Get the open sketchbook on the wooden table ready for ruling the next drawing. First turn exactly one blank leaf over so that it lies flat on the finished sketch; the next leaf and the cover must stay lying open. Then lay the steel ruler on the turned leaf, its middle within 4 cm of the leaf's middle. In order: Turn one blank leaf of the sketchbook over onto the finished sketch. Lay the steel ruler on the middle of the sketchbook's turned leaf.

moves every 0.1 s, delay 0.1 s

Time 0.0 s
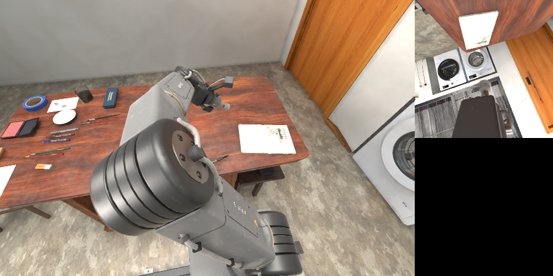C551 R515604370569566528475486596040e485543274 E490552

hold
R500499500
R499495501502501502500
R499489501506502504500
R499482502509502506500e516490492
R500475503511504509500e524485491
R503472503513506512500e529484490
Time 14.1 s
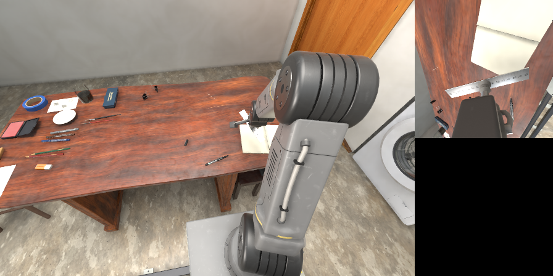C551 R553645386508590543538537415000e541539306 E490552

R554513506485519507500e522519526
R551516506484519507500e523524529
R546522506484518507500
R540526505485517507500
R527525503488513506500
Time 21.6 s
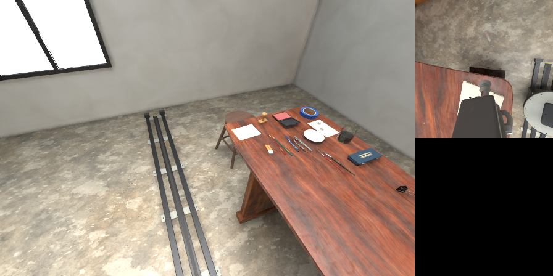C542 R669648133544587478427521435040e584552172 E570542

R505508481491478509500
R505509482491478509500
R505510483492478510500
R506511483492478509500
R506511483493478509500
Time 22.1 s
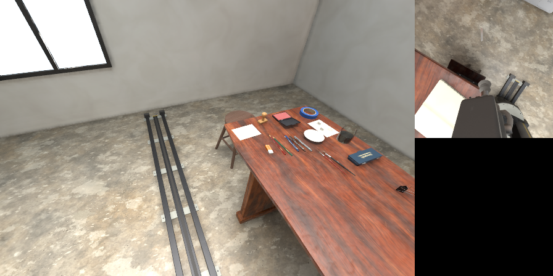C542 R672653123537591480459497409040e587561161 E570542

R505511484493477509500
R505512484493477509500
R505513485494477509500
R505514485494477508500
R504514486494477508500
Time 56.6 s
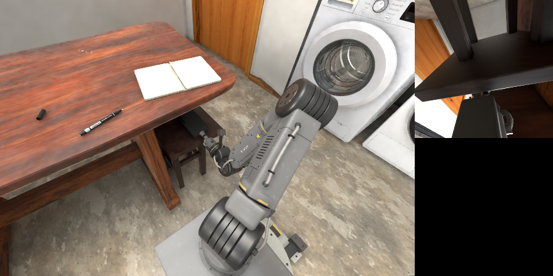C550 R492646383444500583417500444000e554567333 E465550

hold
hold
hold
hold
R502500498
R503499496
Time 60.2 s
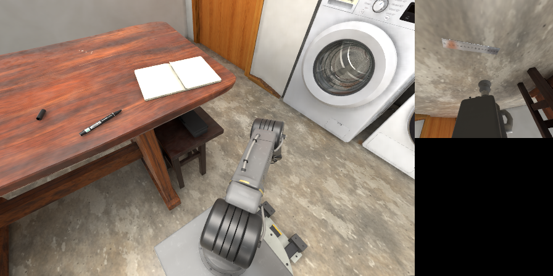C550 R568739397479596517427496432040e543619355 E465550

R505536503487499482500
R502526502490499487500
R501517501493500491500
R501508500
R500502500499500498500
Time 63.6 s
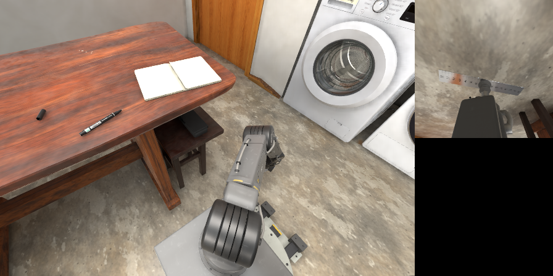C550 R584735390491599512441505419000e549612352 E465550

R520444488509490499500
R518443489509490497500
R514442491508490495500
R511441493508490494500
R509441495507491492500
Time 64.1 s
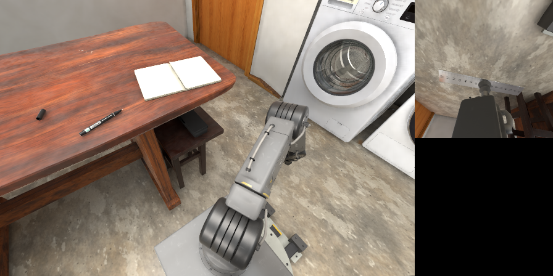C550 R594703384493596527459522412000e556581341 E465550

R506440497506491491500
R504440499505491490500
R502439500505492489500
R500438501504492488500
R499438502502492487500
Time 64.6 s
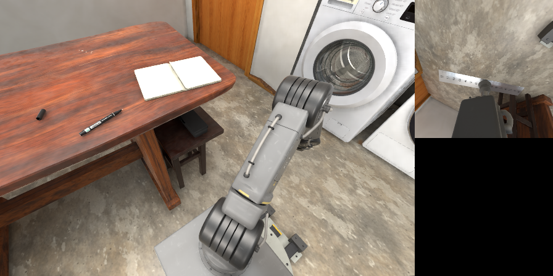C550 R596669383506592538480538410000e546555328 E465550

R499437503501493486500
R498437504501493486500
R497437505500492486500
R496437506499493486500
R495436507499493487500
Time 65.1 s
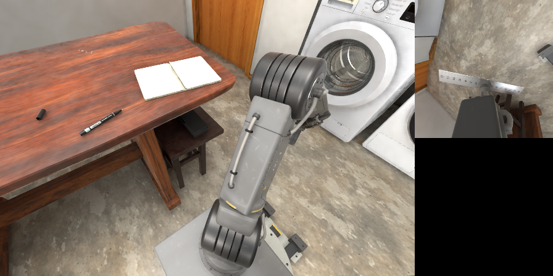C550 R595633385524587542505542409000e527540315 E465550

R494437508499492489500
R492439508500492492500
R489440508501491494500
R484442509501491494500
R480444509500491495500
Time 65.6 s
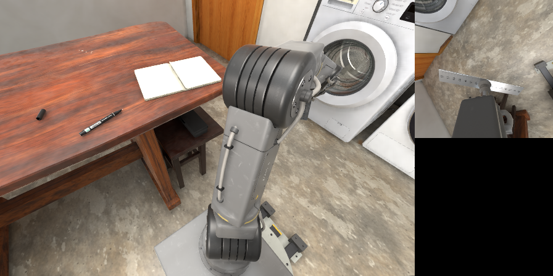C550 R590599389532582547526540412000e518533301 E465550

R475447509500490497500
R470449509500490498500
R463453508499490499500
R457457508499490499500
R451462508500490500500
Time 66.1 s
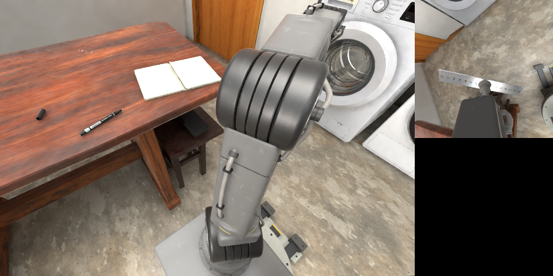C550 R573571394527581552544538419000e516530291 E465550

R446467507499489501500
R443473506497489503500
R441479505495489504500
R439487504492489504500
R439494503490488504500
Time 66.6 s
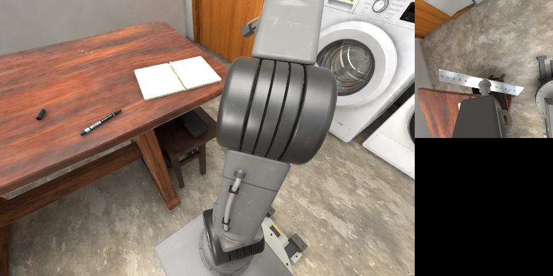C550 R542555397513585552559536427000e514530288 E465550

R440502502487488504500
R441509501485489504500
R441516500483490502500
R443520498481490501500
R446523498480490500500
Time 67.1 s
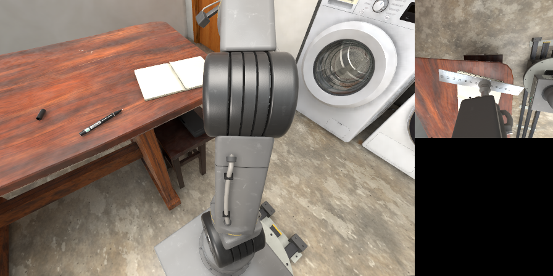C550 R508559397500596528572519433000e507533300 E465550

R452523498482491499500
R462519498486493499500
R474513498490495499500
R487507499495497499500
hold
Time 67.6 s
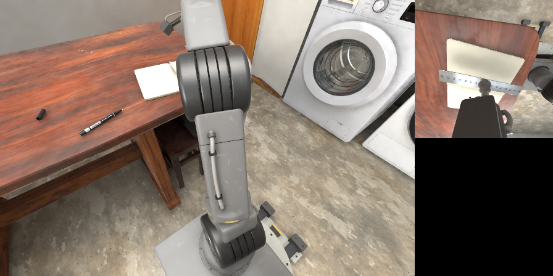C550 R487569396500600501581501441000e500537311 E465550

hold
hold
R500516500
R500530500
R500527500
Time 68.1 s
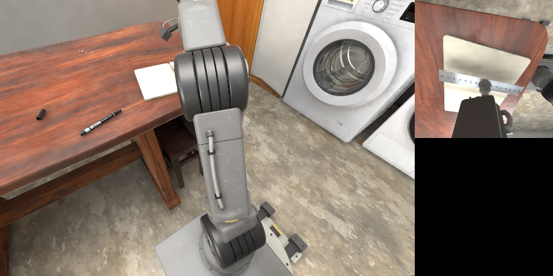C550 R487576396500600500581500441000e500537310 E465550

R500516500
R500509500
R500505500
hold
hold
R500503500499500500530
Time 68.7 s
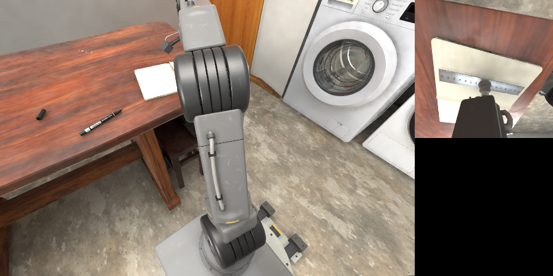C550 R487580396500600501581500441000e500537309 E465550

hold
hold
hold
hold
hold
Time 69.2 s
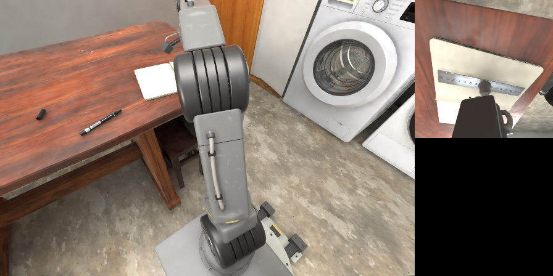C550 R487581396500600500581500441040e500537309 E465550

R500499500
R500497500
R500491500502500500500
R500482500505500501500
R501473498509500502500
R501469496514500503500
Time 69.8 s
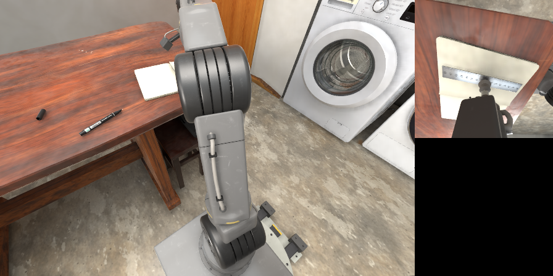C550 R487575396499600505581504441040e501535306 E465550

R501468493517500504500
R502469491518500504500
R503470487519500504500
R503472483519500504500
R504475480518500504500
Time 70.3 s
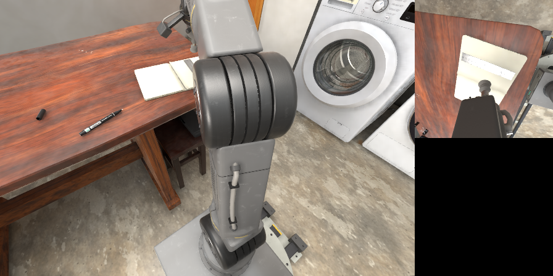C550 R488558390492592538580529447040e511530285 E465550

R504478479517500504500
R504484483513500503500
R502494492
hold
hold
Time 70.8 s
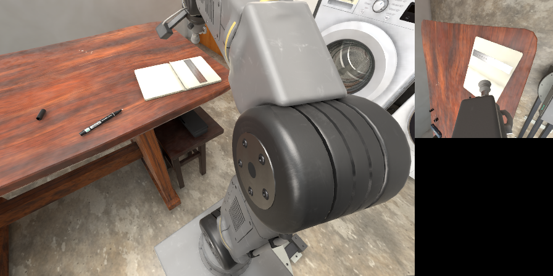C550 R490550382487581557578544455040e519530272 E465550

R500500500
hold
hold
hold
hold
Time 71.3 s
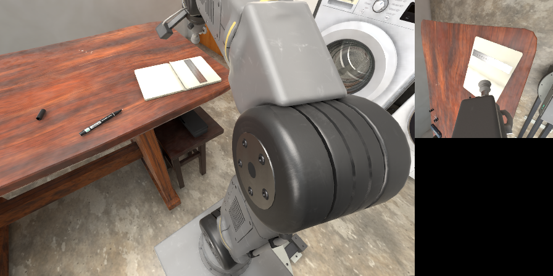C550 R490550382488581557578543455040e519530272 E465550

hold
hold
hold
hold
hold
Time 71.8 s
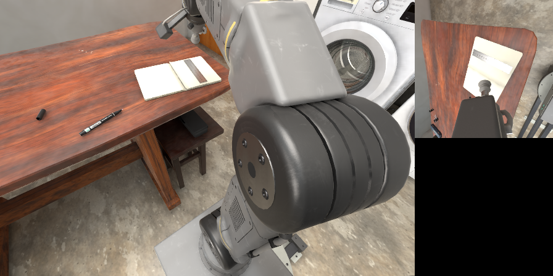C550 R490550382488581557578543455040e519530272 E465550

done
